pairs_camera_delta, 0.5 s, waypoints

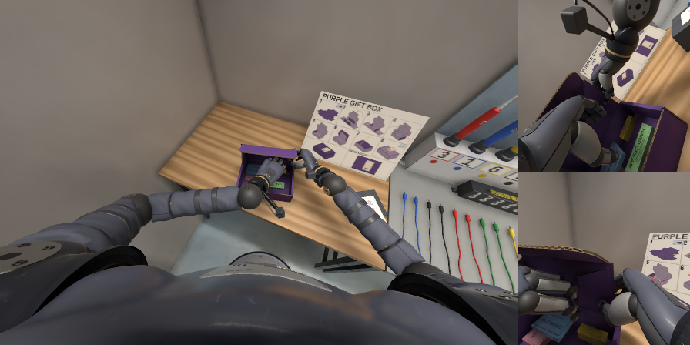R 124 -51 725, -64 5 76, 12 -98 17, 0, tips 15 45 120, 22 60 125, 5 59 125, -12 58 122, -28 59 109. L 60 8 686, 4 5 100, -64 77 -2, 64, tips 15 -7 125, 21 -87 126, 4 -87 125, -13 -87 122, -27 -88 109. Base. Head 5 59. Camera 723, 0 -52 -86

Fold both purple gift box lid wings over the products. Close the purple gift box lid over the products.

R: position x=+0 y=-1 z=+1 rotation rx=-0.1 ry=+0.0 rz=+0.1 thumb thumb_x=+0 thumb_y=+30 thumb_z=-20 index index_x=-2 index_y=-21 index_z=-9 middle middle_x=+0 middle_y=-9 middle_z=-4 ring ring_x=+1 ring_y=-8 ring_z=-3 | L: position x=-40 y=+5 z=+9 rotation rx=+16.2 ry=+0.7 rz=+28.7 grip=+27 thumb thumb_x=+0 thumb_y=+15 thumb_z=+0 index index_x=+0 index_y=-13 index_z=+0 middle middle_x=+0 middle_y=-15 middle_z=+0 ring ring_x=+0 ring_y=-15 ring_z=+0 little little_x=+0 little_y=-13 little_z=-5 | base forward=+0 left=+0 turn_left=+0.0
